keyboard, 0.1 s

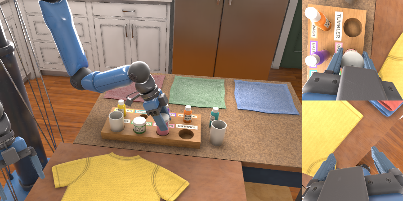R -359 622 502, 29 91 -31, -74 0 -67, 94. L 47 660 813, 41 90 -11, -26 0 -97, 48. Base. Camera 1541, 0 57 82, 100 1 0

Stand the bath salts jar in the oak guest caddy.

L> f2 w1 x3
